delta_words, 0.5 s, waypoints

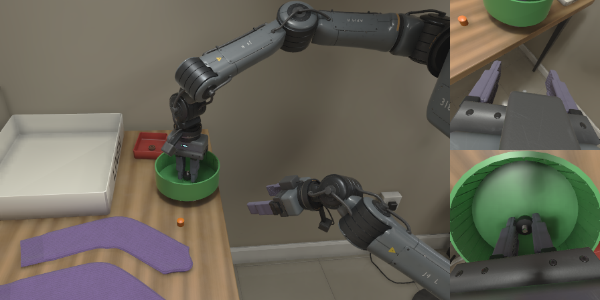R -67 607 778, 0 100 -1, -96 0 26, 25. L 126 592 676, -65 57 51, 61 0 79, 75. Base. Camera 649, 3 56 83, 100 -5 0

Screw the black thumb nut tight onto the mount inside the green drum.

R right 1 down 6 cw 57 tipright 1 close 25 L right 1 tipaway 0 close 1 B500500500
